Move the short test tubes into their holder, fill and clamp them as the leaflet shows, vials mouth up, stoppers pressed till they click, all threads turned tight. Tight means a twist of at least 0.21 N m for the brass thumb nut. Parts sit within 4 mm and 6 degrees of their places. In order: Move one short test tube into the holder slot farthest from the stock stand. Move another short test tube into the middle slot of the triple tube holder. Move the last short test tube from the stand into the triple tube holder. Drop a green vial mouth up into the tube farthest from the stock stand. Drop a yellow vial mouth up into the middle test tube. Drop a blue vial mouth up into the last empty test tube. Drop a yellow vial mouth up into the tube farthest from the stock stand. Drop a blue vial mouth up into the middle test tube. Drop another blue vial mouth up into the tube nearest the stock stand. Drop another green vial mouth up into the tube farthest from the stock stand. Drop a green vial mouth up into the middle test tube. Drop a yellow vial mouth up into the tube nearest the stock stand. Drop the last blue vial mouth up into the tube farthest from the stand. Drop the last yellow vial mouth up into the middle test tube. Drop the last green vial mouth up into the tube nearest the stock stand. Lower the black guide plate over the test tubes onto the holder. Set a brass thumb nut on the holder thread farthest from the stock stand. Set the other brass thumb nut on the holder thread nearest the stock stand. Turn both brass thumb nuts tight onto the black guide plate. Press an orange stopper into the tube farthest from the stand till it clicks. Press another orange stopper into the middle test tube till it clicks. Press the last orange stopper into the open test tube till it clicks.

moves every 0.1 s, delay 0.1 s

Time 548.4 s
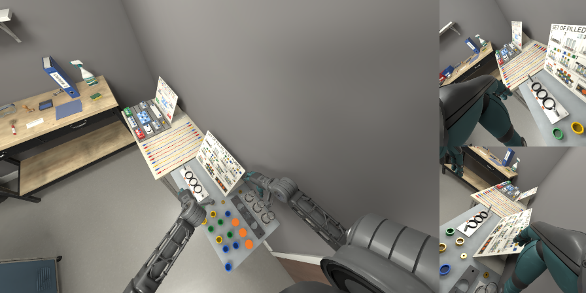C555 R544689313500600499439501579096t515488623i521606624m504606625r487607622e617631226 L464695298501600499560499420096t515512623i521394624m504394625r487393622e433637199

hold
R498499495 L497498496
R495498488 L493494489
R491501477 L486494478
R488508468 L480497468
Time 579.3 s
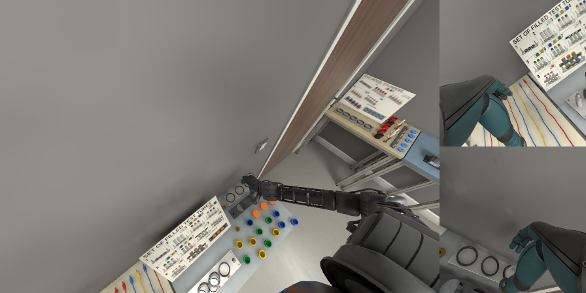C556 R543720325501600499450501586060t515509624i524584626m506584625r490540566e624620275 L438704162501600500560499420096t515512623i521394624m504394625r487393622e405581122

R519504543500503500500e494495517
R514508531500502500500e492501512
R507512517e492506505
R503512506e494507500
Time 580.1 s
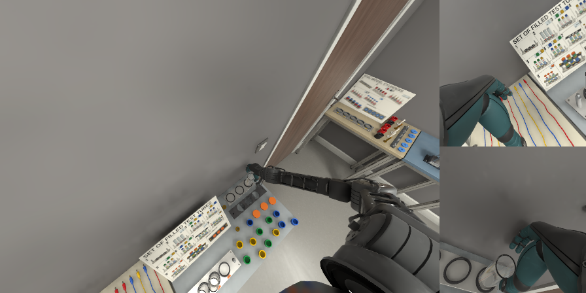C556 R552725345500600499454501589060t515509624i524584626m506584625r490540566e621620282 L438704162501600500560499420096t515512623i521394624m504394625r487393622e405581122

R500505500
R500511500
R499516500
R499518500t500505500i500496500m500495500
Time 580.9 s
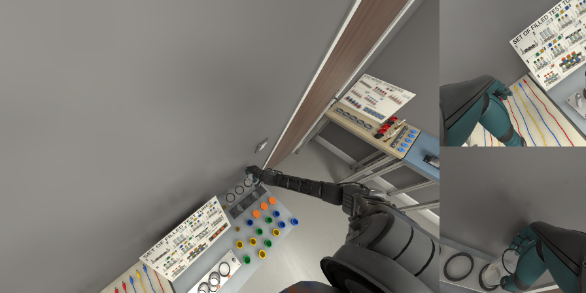C556 R552733345501600499454501589050t515514625i524579626m506579625r490540566e616625281 L438704162501600500560499420096t515512623i521394624m504394625r487393622e405581122

Rt500504500i500494500m500495500
Rt500499500i500494500m501500500
Rt500504499i500498499m500498499
R500498499t501512498i499496499m500495498r500501498
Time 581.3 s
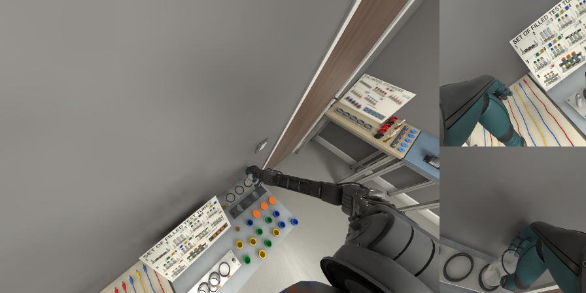C556 R552733345500600499454501589046t515514625i524574626m506576626r490540566e616626281 L438704162501600500560499420096t515512623i521394624m504394625r487393622e405581122

R500490499t502519497i499494499m500492498r500500497
R499481497i499492499r500500497
R494478483501499500500t501518497i499490498m500491498r500500497
R488480467500498500500m500490498r500500497e515490489
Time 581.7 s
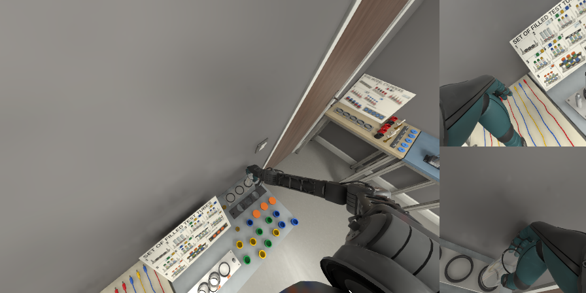C556 R552728344501600499454501589043t515517624i524575626m506575625r490540563e618623281 L438704162501600500560499420096t515512623i521394624m504394625r487393622e405581122

R483484454500496500500r500500497e513494486
R481487452500495500500m500491498r500500497e511498483
R481490448500495500500e508501482
R480489449500494500500i499491499r500501497e507501482
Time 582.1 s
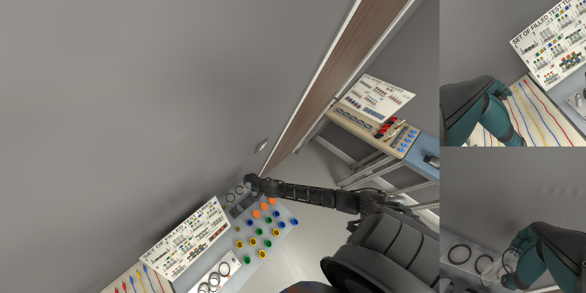C556 R544722324501600499449501586043t515517624i524574625m506575625r490540559e624621274 L438704162501600500560499420096t515512623i521394624m504394625r487393622e405581122

R480489449500493500500e505502482
R481489449500493500500
R481490449499492500500r500501499
R480490448499492500500
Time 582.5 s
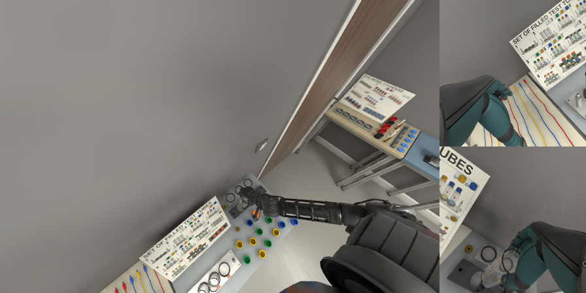C556 R536717302501600500440501580043t515517624i524575626m506575625r490541557e627622266 L438704162501600500560499420096t515512623i521394624m504394625r487393622e405581122

R480489449500492500500
R481489448500492500500
R481489449500492500500e497507483
R481490449500492500500e496508483
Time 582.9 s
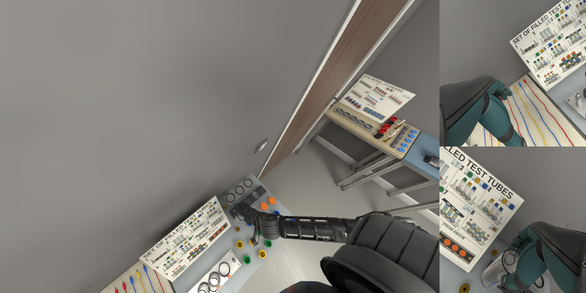C556 R528712280501600500431501573043t515517624i524575626m506575625r490542556e627624258 L438704162501600500560499420096t515512623i521394624m504394625r487393622e405581122

R481490449500493500500e494509480
R481489448499493500500
R480489449499493500500
R480490449499493500500
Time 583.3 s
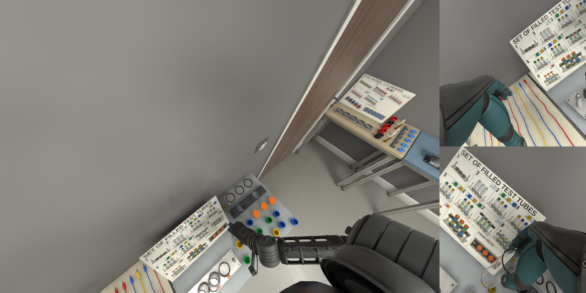C556 R519707258501600499424501565043t515517624i524575626m506575625r490542556e624628249 L438704162501600500560499420096t515512623i521394624m504394625r487393622e405581122

R481491448500493500500
R481495449500494501500
R482509453499495500500
R484523458499496500500e480511479
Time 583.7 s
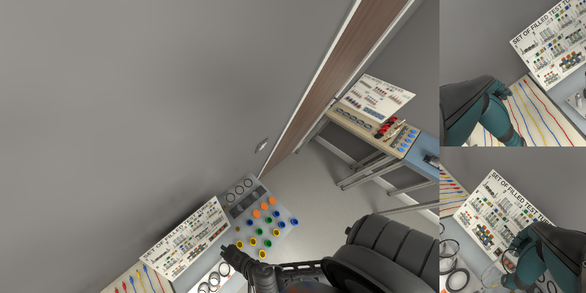C556 R511705236500600499418501557043t515517624i524575626m506575625r490542556e619632237 L438704162501600500560499420096t515512623i521394624m504394625r487393622e405581122

R488532469e480511485
R493535479500498500500e483510490
R496529488e487508494
R497520492
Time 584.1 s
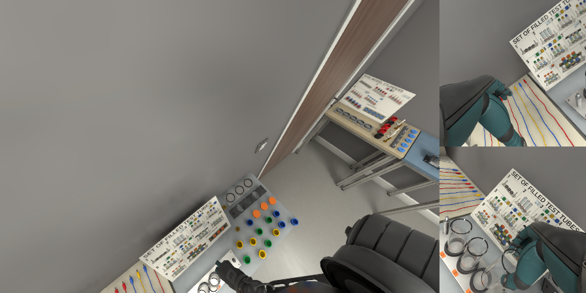C556 R507718224501600500416501554043t515517624i524575626m506575625r490542556e611636230 L438704162501600500560499420096t515512623i521394624m504394625r487393622e405581122

R498510495
hold
hold
hold
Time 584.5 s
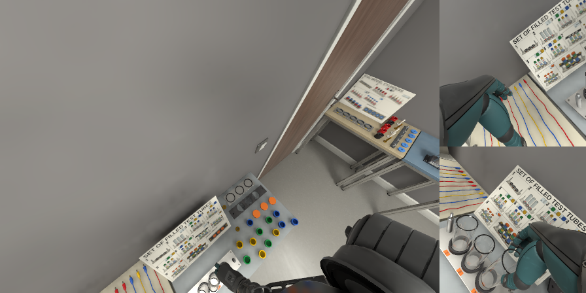C556 R506722222501600499416501554043t515517624i524575626m506575625r490542556e608638228 L438704162501600500560499420096t515512623i521394624m504394625r487393622e405581122

R501507501500500501500
R501515501
R500517501
R499514500
